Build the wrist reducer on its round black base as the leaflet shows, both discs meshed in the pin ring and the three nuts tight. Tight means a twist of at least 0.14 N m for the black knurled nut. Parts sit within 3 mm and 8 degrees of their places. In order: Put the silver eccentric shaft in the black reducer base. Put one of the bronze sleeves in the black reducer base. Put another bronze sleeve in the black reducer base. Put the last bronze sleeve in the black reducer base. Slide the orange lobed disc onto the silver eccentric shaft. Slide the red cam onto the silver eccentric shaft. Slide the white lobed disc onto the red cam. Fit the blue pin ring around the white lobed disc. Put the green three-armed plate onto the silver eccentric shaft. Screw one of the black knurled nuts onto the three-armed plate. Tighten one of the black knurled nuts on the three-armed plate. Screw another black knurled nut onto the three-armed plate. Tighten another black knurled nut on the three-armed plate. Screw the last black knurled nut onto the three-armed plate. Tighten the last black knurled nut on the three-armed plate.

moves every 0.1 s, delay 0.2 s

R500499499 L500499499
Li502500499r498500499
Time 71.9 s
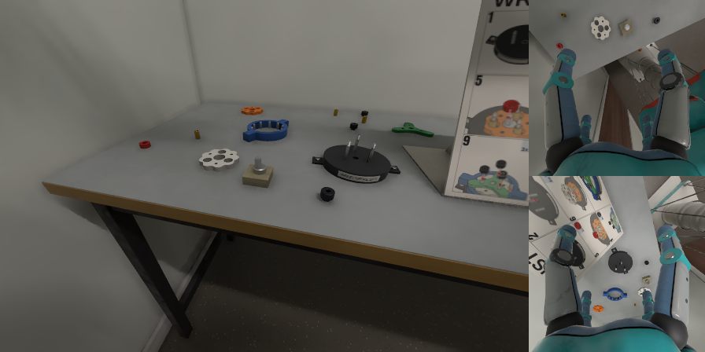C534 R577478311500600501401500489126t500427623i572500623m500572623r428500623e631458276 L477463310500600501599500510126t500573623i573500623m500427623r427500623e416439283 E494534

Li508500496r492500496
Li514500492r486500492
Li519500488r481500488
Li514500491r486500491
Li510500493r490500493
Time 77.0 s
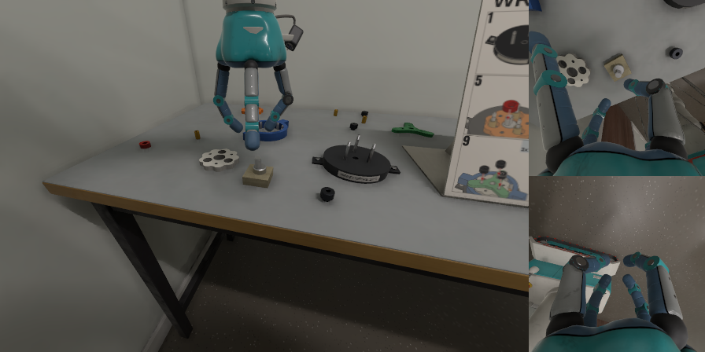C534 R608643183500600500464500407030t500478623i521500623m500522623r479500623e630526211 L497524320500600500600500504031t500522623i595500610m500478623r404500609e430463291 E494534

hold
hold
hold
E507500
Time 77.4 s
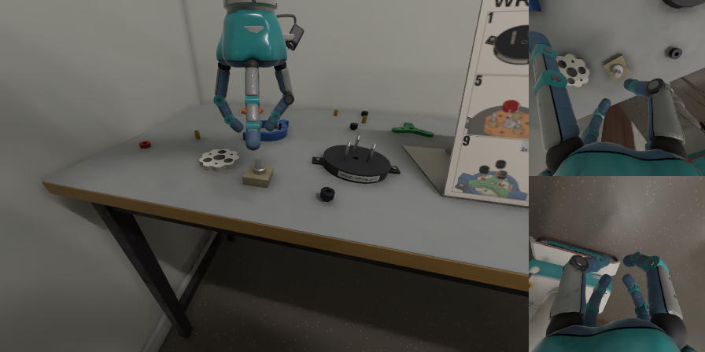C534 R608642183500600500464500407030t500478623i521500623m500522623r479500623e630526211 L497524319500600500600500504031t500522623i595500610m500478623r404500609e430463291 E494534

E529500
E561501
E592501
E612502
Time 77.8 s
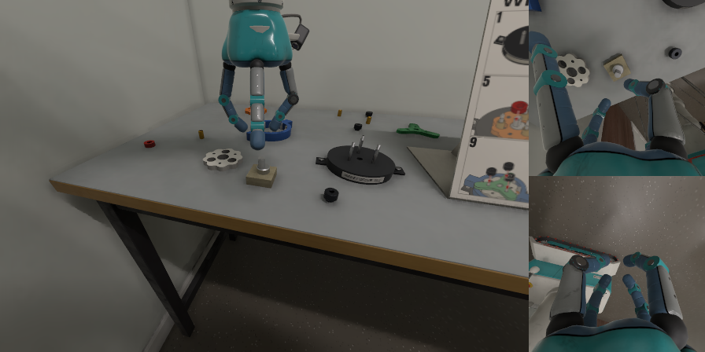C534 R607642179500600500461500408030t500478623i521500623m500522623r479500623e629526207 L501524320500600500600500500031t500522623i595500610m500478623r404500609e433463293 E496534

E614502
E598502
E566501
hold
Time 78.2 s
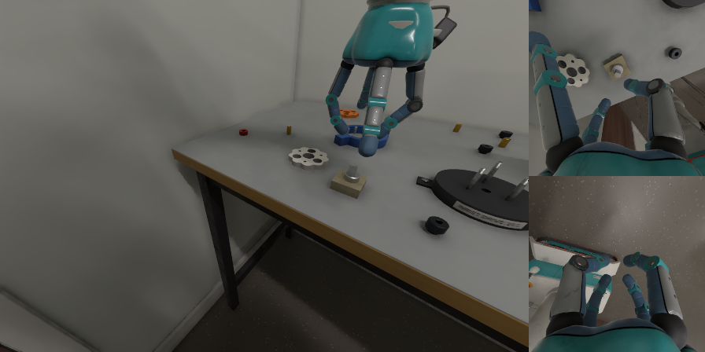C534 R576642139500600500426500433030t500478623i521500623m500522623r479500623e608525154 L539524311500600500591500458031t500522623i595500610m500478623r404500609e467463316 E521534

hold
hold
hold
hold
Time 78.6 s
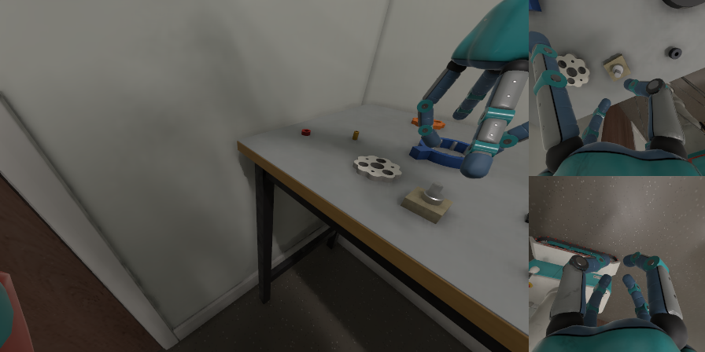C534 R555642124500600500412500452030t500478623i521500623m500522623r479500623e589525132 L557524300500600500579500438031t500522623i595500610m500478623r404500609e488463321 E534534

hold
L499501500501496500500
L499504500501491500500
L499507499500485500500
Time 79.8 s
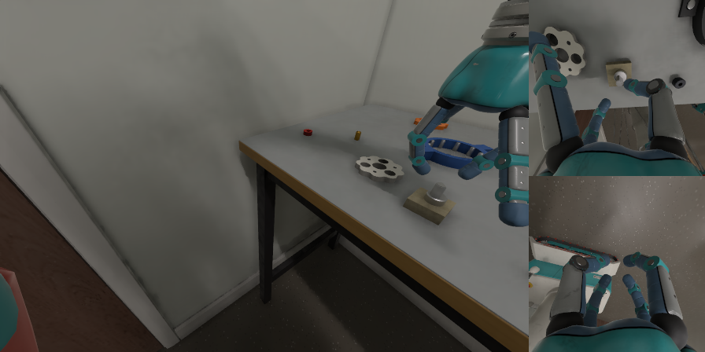C534 R554642124500600500412500452030t500478623i521500623m500522623r479500623e589525132 L557532300500600500597500476031t500522623i595500610m500478623r404500609e488467321 E534534

hold
hold
hold
hold
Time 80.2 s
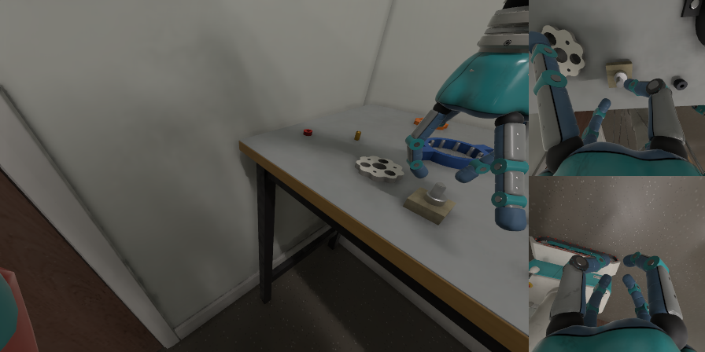C534 R554642124500600500412500452030t500478623i521500623m500522623r479500623e589525132 L557533300500600500597500476031t500522623i595500610m500478623r404500609e488467321 E534534

L504504499500501500500
L506509499
L504512499500501500500
L501511500
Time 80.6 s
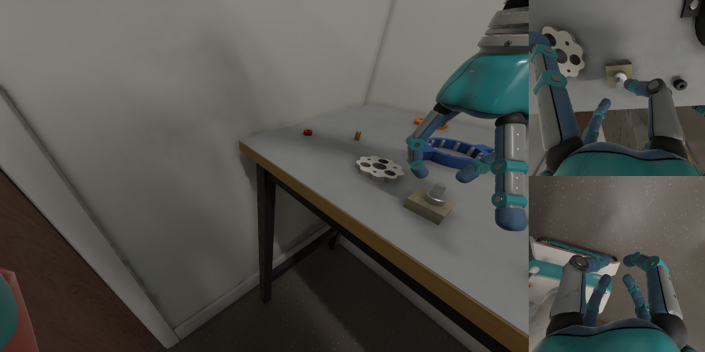C534 R554642124500600500412500452030t500478623i521500623m500522623r479500623e589525132 L558534300500600500597500476031t500522623i595500610m500478623r404500609e489468321 E534534

L500506500
hold
hold
hold
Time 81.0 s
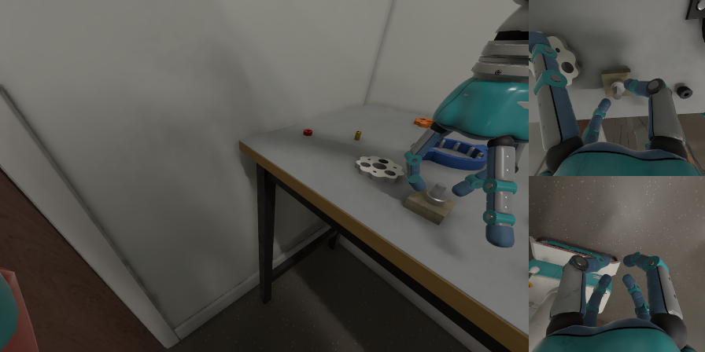C534 R554642124500600500412500452030t500478623i521500623m500522623r479500623e589525132 L559539300500600500597500475031t500522623i595500610m500478623r404500609e490471320 E534534

Lt500496501m500506500
hold
Lt500495500m500506500
Lt500494500m500506500
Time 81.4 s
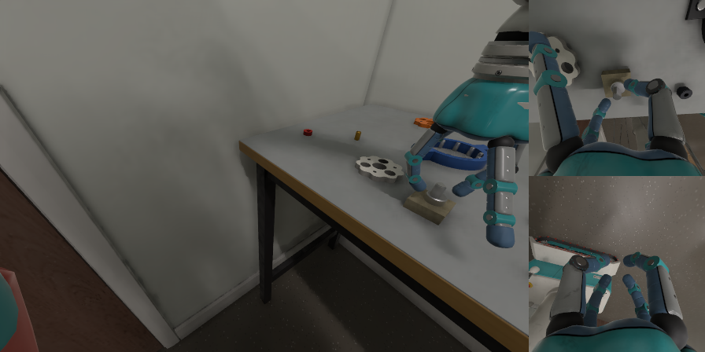C534 R554642124500600500412500452030t500478623i521500623m500522623r479500623e589525132 L559539300500600500597500475029t500521623i595500610m500479623r404500609e490471320 E534534

Lt500494500m500506500
Lt500495500m500506500
Lt500494499m500506499
Lt500494499m500506499
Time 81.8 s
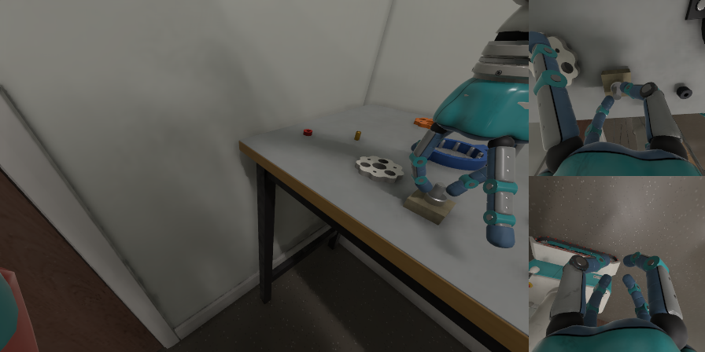C534 R554642124500600500412500452030t500478623i521500623m500522623r479500623e589525132 L559539300500600500597500475015t500514624i595500610m500486624r404500609e490471320 E534534

Lt500495500
Lt500496498i501500499m500508496
Lt500491494i498500501m500515490r502500502
Lt500487491i495500504m500521486r505500504
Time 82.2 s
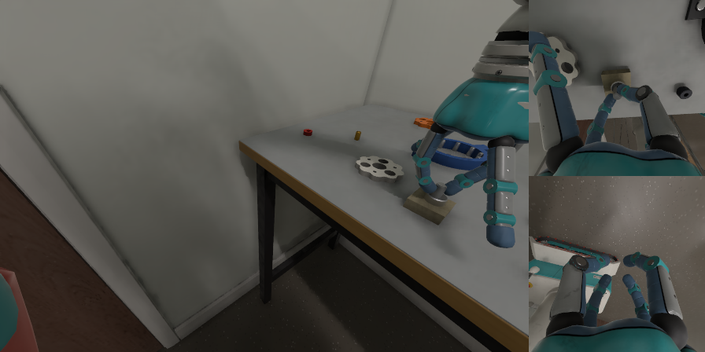C534 R554642124500600500412500452030t500478623i521500623m500522623r479500623e589525132 L559538300500600500597500475007t500510624i595500610m500490624r404500609e490471320 E534534

Li494500504m500519487r507500506
Li496500503m500519488
Lt500487492i498500502r505500504
Lr505500503
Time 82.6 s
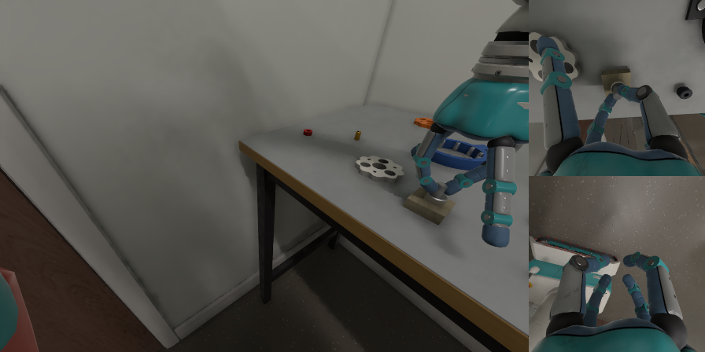C534 R554642124500600500412500452030t500478623i521500623m500522623r479500623e589525132 L559539300500600500597500475004t500509623i588500615m500492623r409500613e490471320 E534534

hold
L500495500
L500487500i498500501r505500503
L500475499
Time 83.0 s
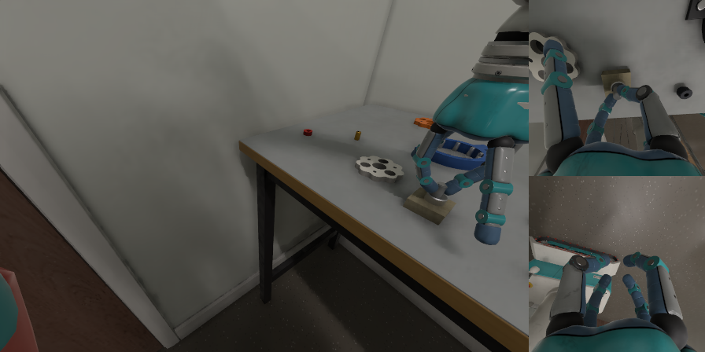C534 R554642124500600500412500452030t500478623i521500623m500522623r479500623e589525132 L559539300500600500597500475004t500509623i585500617m500492623r415500617e490471320 E534534

L499464499i498500501r506500503
L496456495500502500500i497500502
L491452487500506500500
L485453478500510500500i497500501r503500501
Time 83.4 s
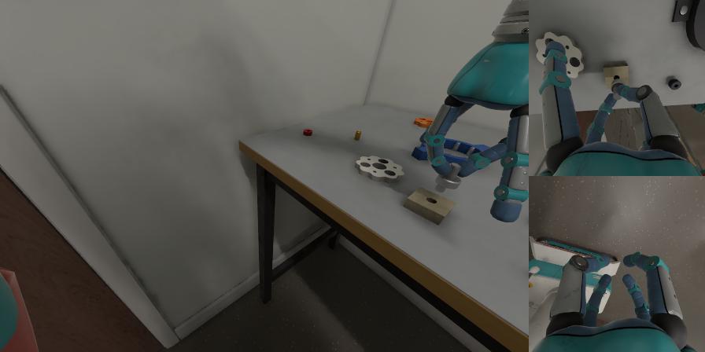C534 R554642124500600500412500452030t500478623i521500623m500522623r479500623e589525132 L559529299500600500597500475004t500509623i583500618m500492623r420500620e489465320 E534534

L479455468500514501500i499500500
L478460466500515501500
L480466470500514500500i497500501
L484475478499511500500
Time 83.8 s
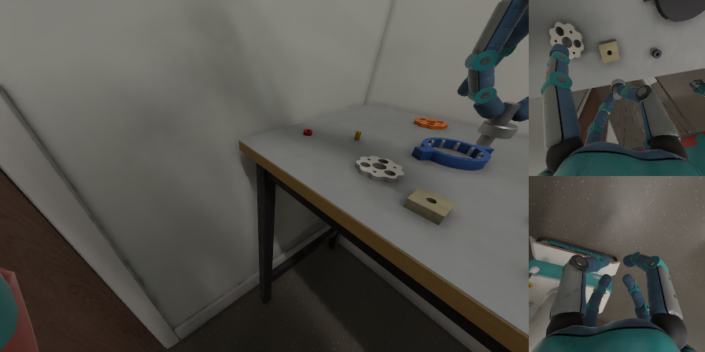C534 R554642124500600500412500452030t500478623i521500623m500522623r479500623e589525132 L552509290500600500592500461004t500509623i580500620m500492623r424500621e486453321 E534534

L489483485499507501500i496500502
L494489491500504501500
hold
hold
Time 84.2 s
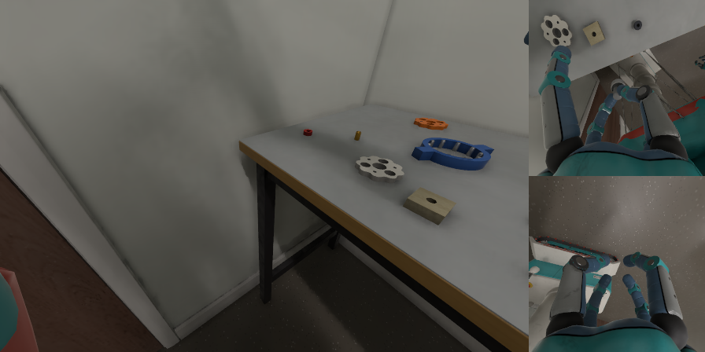C534 R554642124500600500412500452030t500478623i521500623m500522623r479500623e589525132 L545498280500600500584500446004t500509623i577500621m500492623r424500622e485447320 E534534

hold
hold
B501500496
B502500488
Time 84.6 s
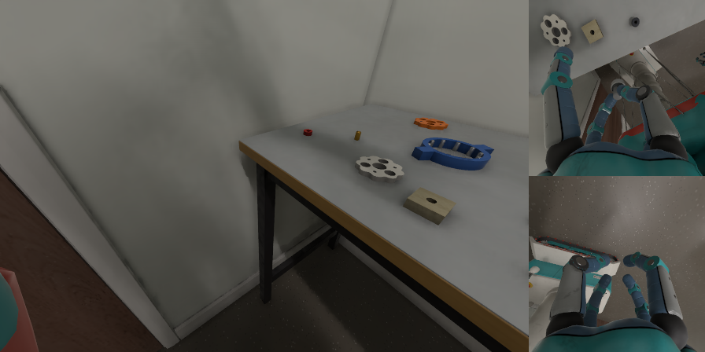C534 R554642124500600500412500452030t500478623i521500623m500522623r479500623e589525132 L545497279500600500583500445004t500509623i576500622m500492623r424500622e485446320 E534534

B503500477
L500498498 B505499468
B507498461
R500499500 B508498453
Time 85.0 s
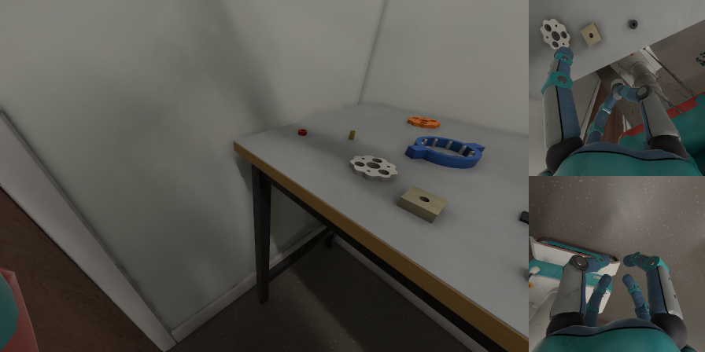C534 R554642124500600500412500452030t500478623i521500623m500522623r479500623e589525132 L545497279500600500583500445004t500509623i576500622m500492623r424500622e485446320 E534534

B509497447
B510496443
B511495439
B512493433
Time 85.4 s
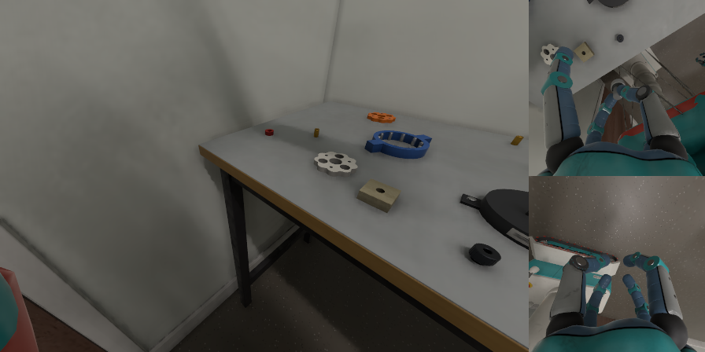C534 R554642124500600500412500452030t500478623i521500623m500522623r479500623e589525132 L545497279500600500583500445004t500509623i576500622m500492623r424500622e485446320 E534534

R499499499 B512492433
L500499499 B512490435
B513489434
B513487434
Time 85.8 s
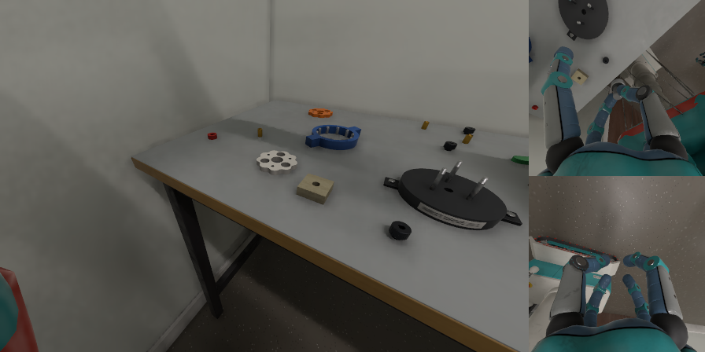C534 R554642124500600500412500452030t500478623i521500623m500522623r479500623e589525132 L545497279500600500583500445004t500509623i576500622m500492623r424500622e485446320 E534534

L501499500 B513486436
R500499500 Lt500486491m500518489 B513484437
B514482440
B514480443
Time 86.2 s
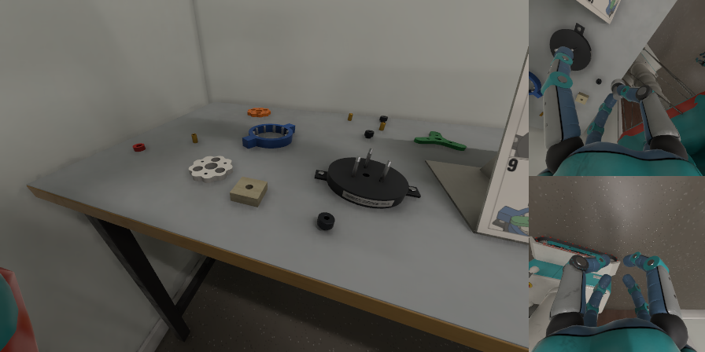C534 R554642124500600500412500452030t500478623i521500623m500522623r479500623e589525132 L545497279500600500583500445004t500509623i576500622m500492623r424500622e485446320 E534534

R500499500 B514479448
B514477453
B514476461
B513475466
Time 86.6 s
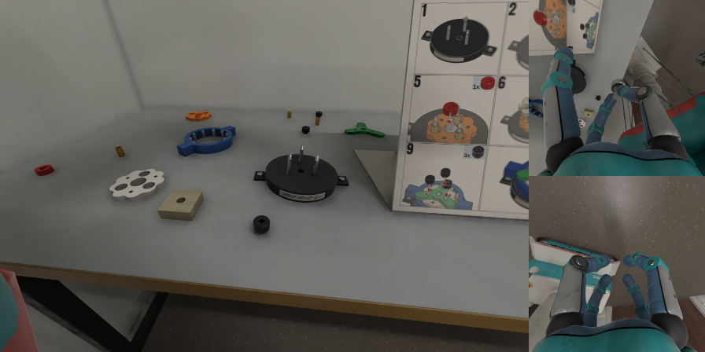C534 R554642124500600500412500452030t500478623i521500623m500522623r479500623e589525132 L545497279500600500583500445004t500509622i576500622m500491623r424500622e485446320 E534534

B511474473
R501499500 B510473482
B508472490
B506472498
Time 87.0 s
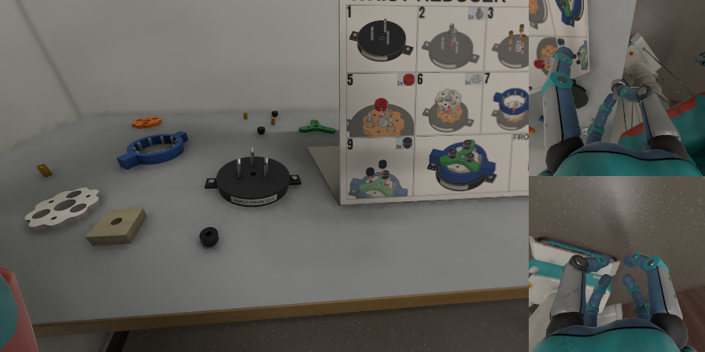C534 R554642124500600500412500452030t500478623i521500623m500522623r479500623e589525132 L545497279500600500583500445004t500509622i576500622m500491623r424500622e485446320 E534534

L498498500 B504471500
hold
hold
hold
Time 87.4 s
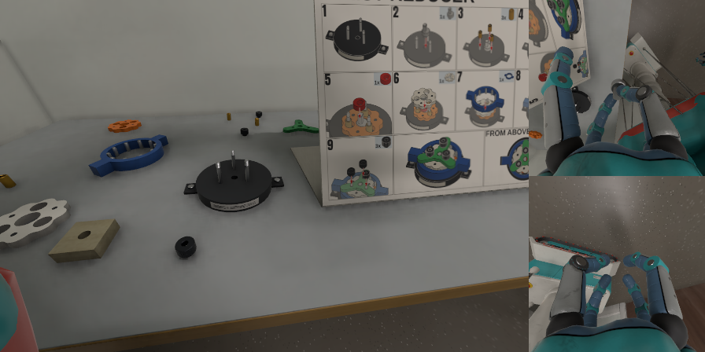C534 R555642124500600500412500452030t500478623i521500623m500522623r479500623e589525132 L545497279500600500583500445004t500509622i576500622m500491623r424500622e485446320 E534534

hold
hold
hold
hold
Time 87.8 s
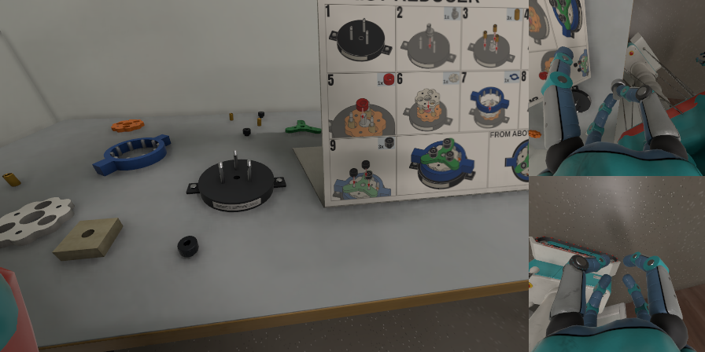C534 R555642124500600500412500452030t500478623i521500623m500522623r479500623e589525132 L545497279500600500583500445004t500509622i576500622m500491623r424500622e485446320 E534534

hold
L499507499 B500500500
L500517500
L500529499
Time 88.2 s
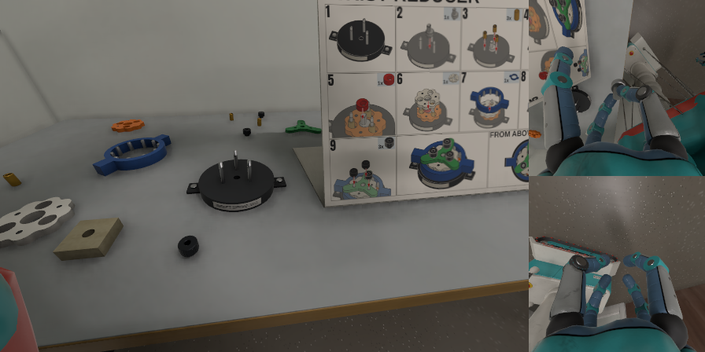C534 R555642124500600500412500452030t500478623i521500623m500522623r479500623e589525132 L545497279500600500583500445004t500509622i576500622m500491623r424500622e485446320 E534534

L500536500
L501535498500499500500
L501524496500497500500
L495492495500490499500
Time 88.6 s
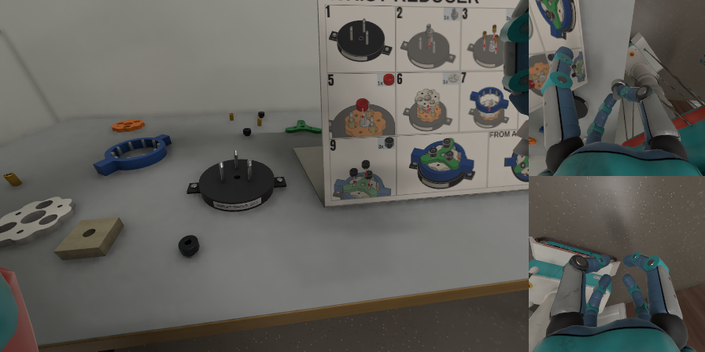C534 R555642124500600500412500452030t500478623i521500623m500522623r479500623e589525132 L545509279500600500583500445004t500509622i576500622m500491623r424500622e486453321 E534534

L485464495500482499500
L465466503500474499500
L447484512500469500500
L440499518500470500500
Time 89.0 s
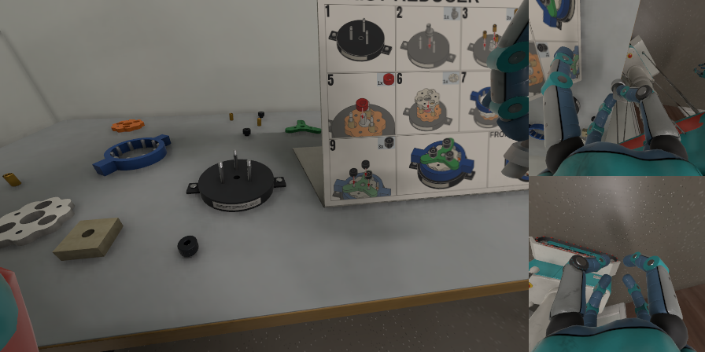C534 R554642124500600500412500452030t500478623i521500623m500522623r479500623e589525132 L543508277500600500591500458004t500509622i576500622m500491623r424500622e485451322 E534534

L440506519500472500500
L440510519500472501500
L441511521500474501500
L443512525499477500500
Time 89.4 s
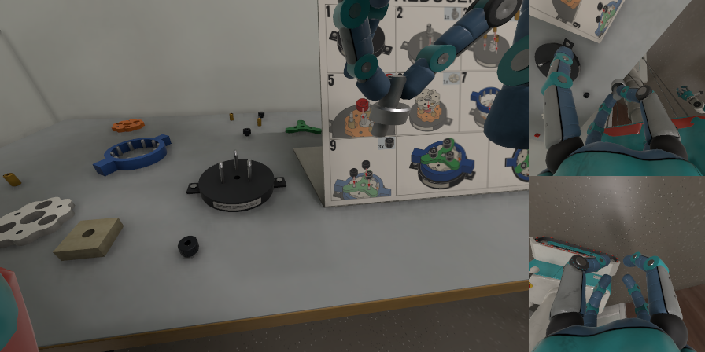C534 R554642124500600500412500452030t500478623i521500623m500522623r479500623e589525132 L518505284502600500600498502004t500509622i576500622m500491623r424500622e463447332 E534534

L447514530499482500500e428506502
L463518538500495500500e439509497
L481521544500509500500e456514496
L495525539500515500500e477517499
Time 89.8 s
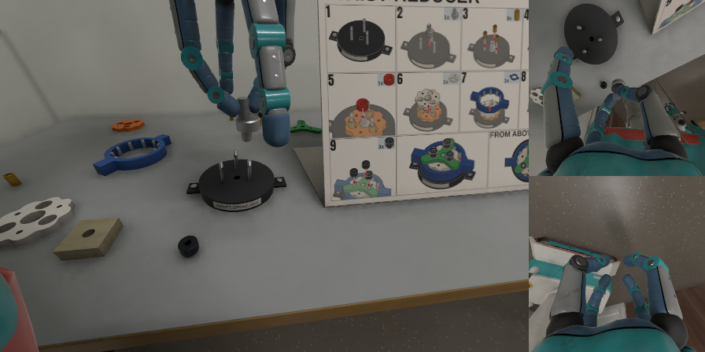C534 R555642124500600500412500452030t500478623i521500623m500522623r479500623e589525132 L493512295502600500593498536004t500509622i576500622m500491623r424500622e432449336 E534534

L503527529501516500500
L504522516501511500500
L502516506
L501508502
